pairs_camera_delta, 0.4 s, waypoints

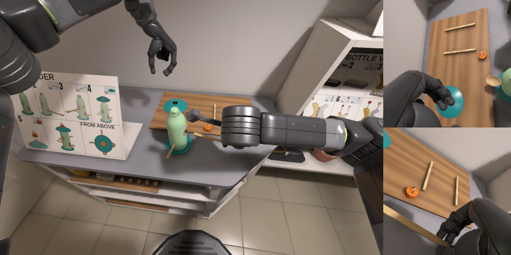R 115 46 490, 0 64 76, 37 -71 60, 6, tips 15 36 125, 24 56 126, 7 57 125, -10 42 57, -22 41 53. L -106 -191 495, -30 73 61, -85 9 -53, 28, tips 15 -25 125, 23 -68 125, 7 -69 126, -10 -40 66, -21 -39 60. Base. Camera 505, 0 -66 -75

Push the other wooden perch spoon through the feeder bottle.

R: position x=-22 y=+1 z=+2 rotation rx=-0.7 ry=+0.9 rz=+0.5 grip=-6 thumb thumb_x=+1 thumb_y=+9 thumb_z=-3 index index_x=-1 index_y=-4 index_z=-1 middle middle_x=-1 middle_y=-3 middle_z=-1 ring ring_x=+0 ring_y=-1 ring_z=+0 little little_x=+0 little_y=+0 little_z=+0 | L: position x=-1 y=+0 z=+1 rotation rx=+0.0 ry=+0.0 rz=+0.0 thumb thumb_x=+0 thumb_y=+0 thumb_z=+0 index index_x=+0 index_y=+0 index_z=+0 middle middle_x=+0 middle_y=+0 middle_z=+0 ring ring_x=+0 ring_y=+0 ring_z=-1 little little_x=+0 little_y=+0 little_z=+0
